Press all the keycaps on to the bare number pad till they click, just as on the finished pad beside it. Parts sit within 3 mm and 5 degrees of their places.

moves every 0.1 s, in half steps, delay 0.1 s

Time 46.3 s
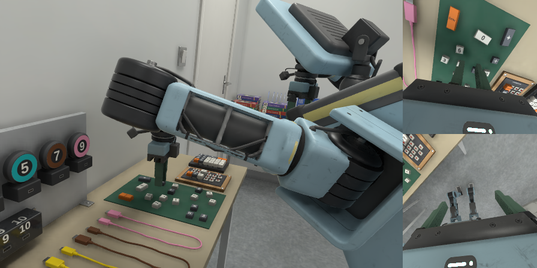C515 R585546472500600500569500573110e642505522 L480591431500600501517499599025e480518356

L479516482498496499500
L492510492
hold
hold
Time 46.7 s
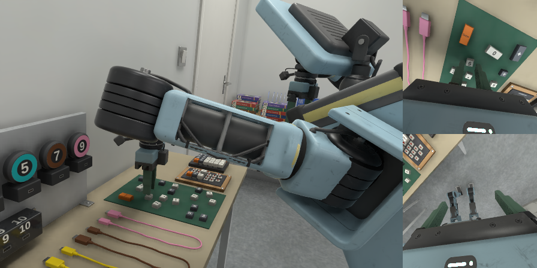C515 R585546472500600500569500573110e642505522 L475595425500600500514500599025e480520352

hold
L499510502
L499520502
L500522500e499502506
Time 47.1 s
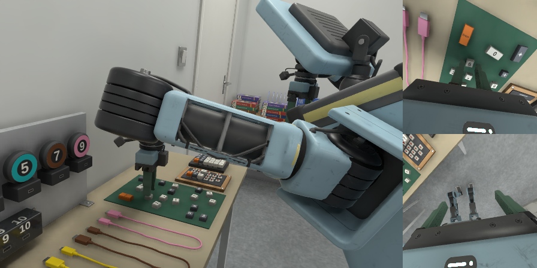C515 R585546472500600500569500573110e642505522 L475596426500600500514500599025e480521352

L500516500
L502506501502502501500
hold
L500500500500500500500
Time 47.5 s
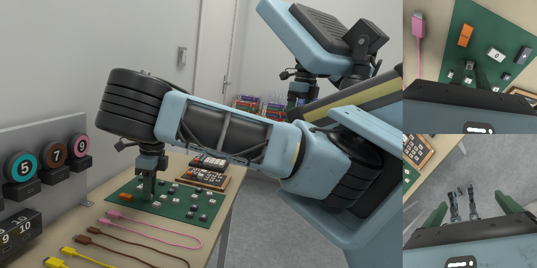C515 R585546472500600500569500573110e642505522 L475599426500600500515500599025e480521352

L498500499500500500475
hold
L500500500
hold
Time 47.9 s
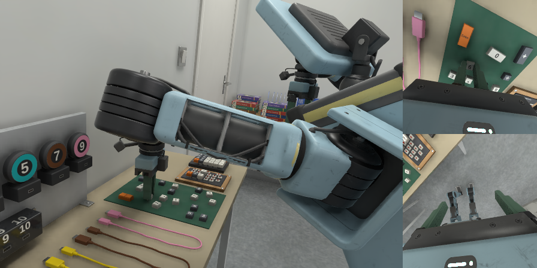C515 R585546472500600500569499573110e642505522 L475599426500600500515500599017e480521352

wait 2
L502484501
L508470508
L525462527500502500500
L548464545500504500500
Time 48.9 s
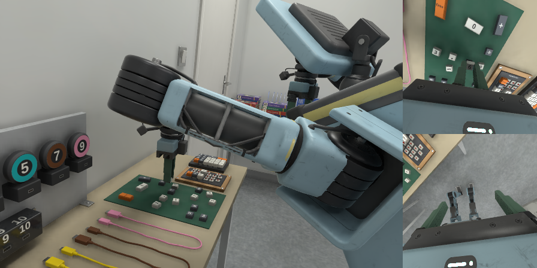C515 R585546472500600501569499573110e642505522 L489590439500600500520500598017e482516365

L591500586501510498500e531498599
L587502584501510498500e537498595
L575506572500508500500
L558508556500506500500
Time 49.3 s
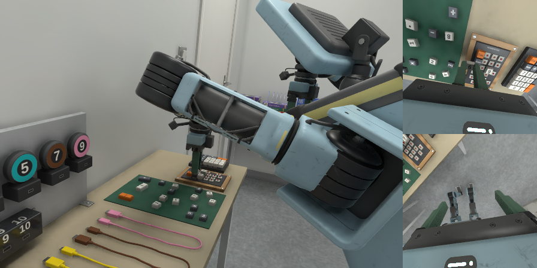C515 R585546472500600501569499573110e641505522 L508589459500600500527500596017e489515387

L538508537
L522506520503502499500
hold
L501500503
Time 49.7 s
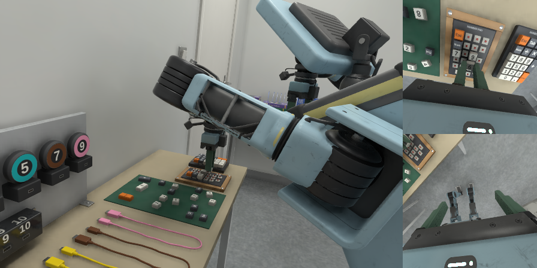C515 R585546472500600500569499573110e642505522 L518591468500600500530500596017e494516397

hold
L500500500
L500502500
L500510500
L500518500
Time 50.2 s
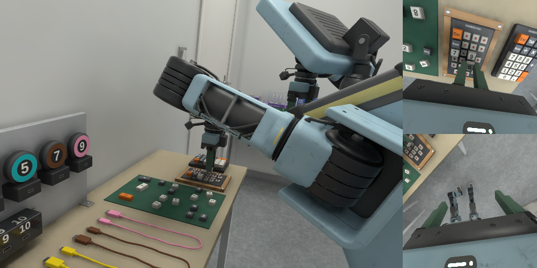C515 R585546472500600500569500573110e642505522 L518591468500600501530499595017e494516398

L500518500
L500512500
hold
L500502500499500502500
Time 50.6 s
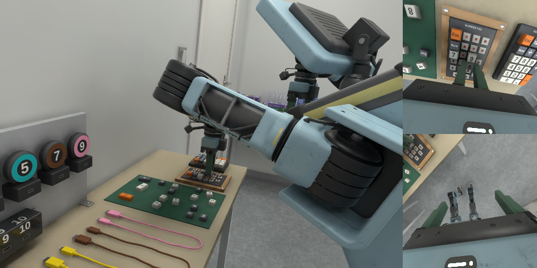C515 R585546472500600500569500573110e642505522 L518594468500600500530499595017e494518398

hold
hold
L500500500500500500510
L500500500500500500507
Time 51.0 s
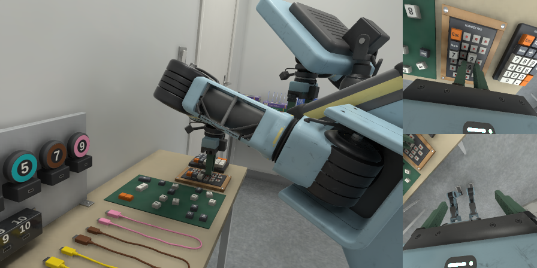C515 R585546472500600500569500573110e642505522 L518595468500600500530500595017e494518399

hold
hold
L500496500
L500486500
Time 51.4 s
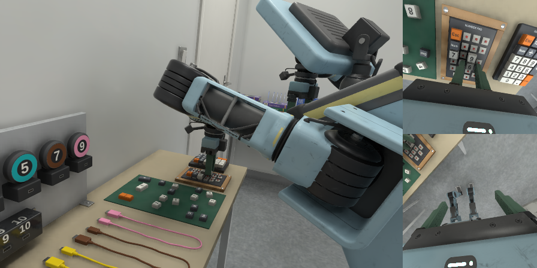C515 R585546472500600500569500573110e642505522 L518595468500600500530500595024e494518399

L500484500
hold
hold
hold
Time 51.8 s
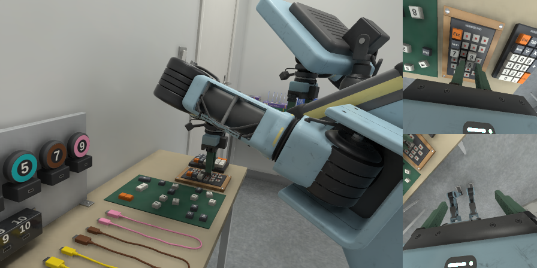C515 R585546472500600500569500573110e642505522 L518592468500600500530500595024e494517398

L500500500500500500476
hold
hold
hold
L500506500
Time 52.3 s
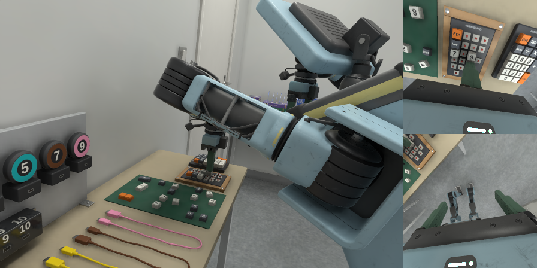C515 R585546472500600500569500573110e642505522 L518592468500600500530500595000e494517398

L500516500
L500524500
L500530500
L500536500
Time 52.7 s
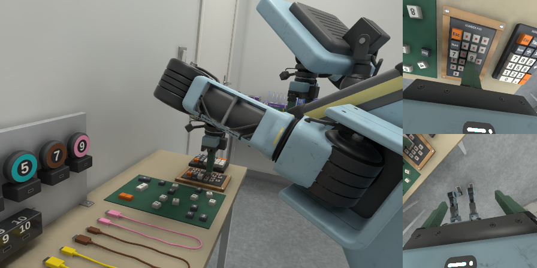C515 R585546472500600501569499573110e642505522 L518593468499600500530500595000e494517398

hold
hold
L500514500
L496494498499504497540
L481486494499516497540
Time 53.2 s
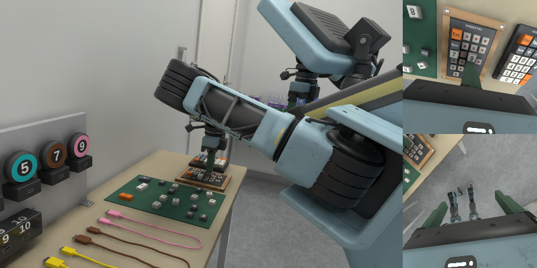C515 R585546472500600501569499573110e642505522 L518594468499600500530500595000e494517398

L459482489500530500540
L430486480500552500532
L407490474500572500500
L395494471500580500500e464536443
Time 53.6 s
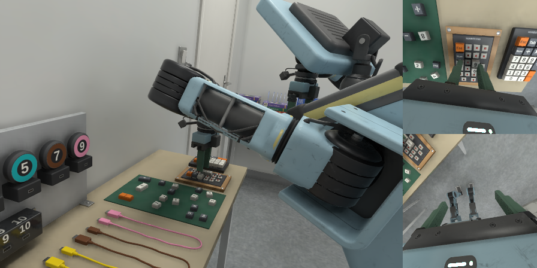C515 R585546472500600500569500573110e642505522 L509591466500600500551500586041e491518393

L393498470502582501500e464552447
L394504468500582500500e474544454
L396504469500580500500
L405508473500576500500
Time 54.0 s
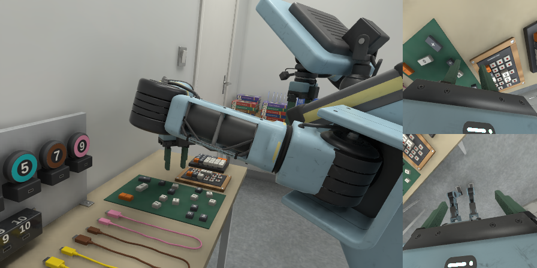C515 R585546472500600500569500573110e642505522 L486590459500600500591500542044e484527382

L418516477500566500500
L440520482500548500500
L463518490499528502500
L482512496501514503500
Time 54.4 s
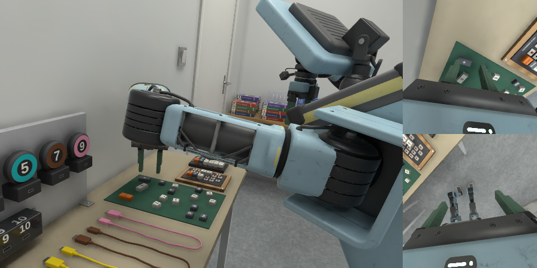C515 R585546472500600500569500573110e642505522 L469593453501600500600499495044e482531378

hold
hold
L500502500500500500500
L500512500
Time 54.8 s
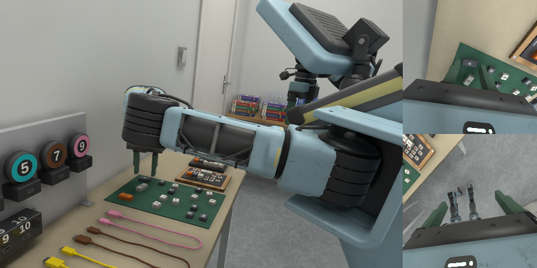C515 R585546472500600500569500573110e642505522 L466595453500600500599500489044e482532378

L503522499
L503520499
L500514500
hold
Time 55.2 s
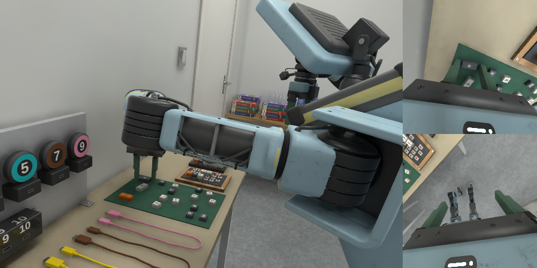C515 R585546472500600500569500573110e642505522 L466598453500600500599500489044e482533378

L500502500
L500500500500500500460
L500500500500500500460
L500500500500500500463
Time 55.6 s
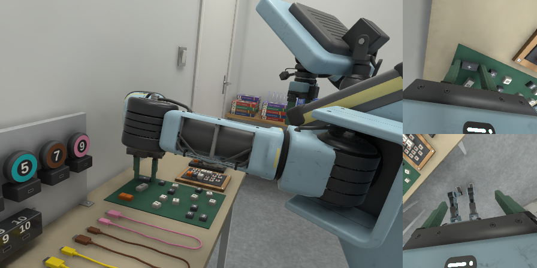C515 R585546472500600500569500573110e642505522 L466599453500600500599500489037e482534378

hold
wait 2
L502484501
L509470504500502500500
L531462514500504500500
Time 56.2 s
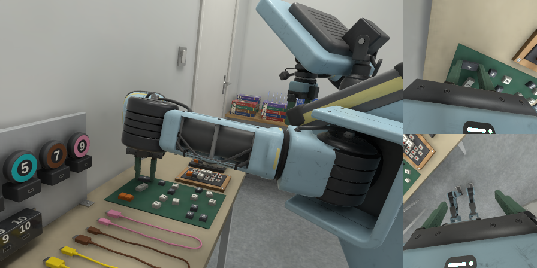C515 R585546472500600500569499573110e642505522 L466598453500600500599500489036e482533378

L556466522498506499500
L580474531500508500500e510476526
L597484538500510500500
L603492539500512500500
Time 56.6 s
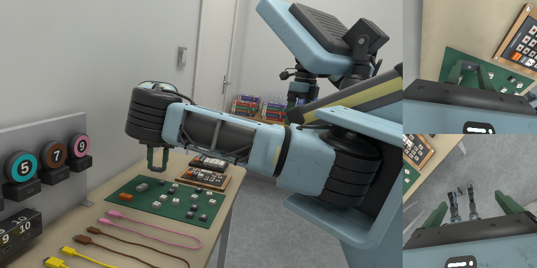C515 R585546472500600500569499573110e642505522 L478591457500600500599500485036e483529381

L604496542501512498500
L606500542499512497500
L602504541498510499500
L588506534500510500500
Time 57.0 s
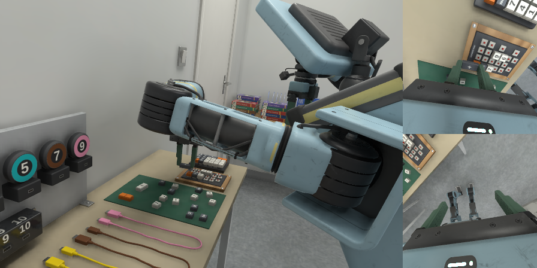C515 R585546472500600500569499573110e641505522 L500589466500600500597500476036e487527391

L569506526501508498500
L545506518501504498500
L524506510500502500500
L511504505
